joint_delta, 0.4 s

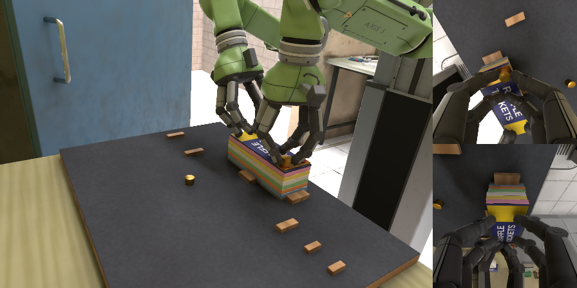R joints -11 -8 48 72 163 131 -30, 473 10 998, -3 51 -86, -100 -6 0, 24, tips 18 -20 146, 18 20 146, -18 20 147, -18 -20 147. L joints -12 -19 77 48 130 135 -62, 482 109 993, 0 0 -100, 92 -40 0, 14, tips 19 14 147, 18 -16 147, -18 -7 147, -18 8 146. Torso joints 825. Base. Camera 838 465 1235, -48 -76 -43, -86 51 6

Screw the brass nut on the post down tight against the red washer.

R500501494498506491502505t500499501i500504503m500500500r500500500 L501504499496500500495509t499505500i500495500m500490500r500508500 B500500500
